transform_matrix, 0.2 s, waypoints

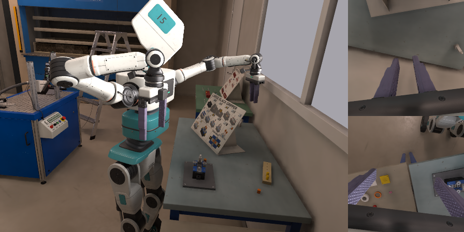R 284 -370 326, 0 0 -100, 0 100 0, 128. L 539 468 285, 9 8 -99, -67 74 0, 30. Base. Camera 683 -1097 678, -38 86 -33, 91 42 6
right matrix: -1.000 0.000 0.001 0.284 0.000 1.000 0.001 -0.370 -0.001 0.001 -1.000 0.326; gripper: 0.128
left matrix: -0.735 -0.672 0.092 0.539 -0.668 0.740 0.078 0.468 -0.121 -0.005 -0.993 0.285; gripper: 0.030
base: 0.000 0.000 0.000

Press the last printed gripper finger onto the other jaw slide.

right matrix: -1.000 -0.001 0.001 0.284 -0.001 1.000 0.000 -0.370 -0.001 0.000 -1.000 0.326
left matrix: -0.659 -0.746 0.095 0.533 -0.739 0.666 0.103 0.533 -0.140 -0.002 -0.990 0.242
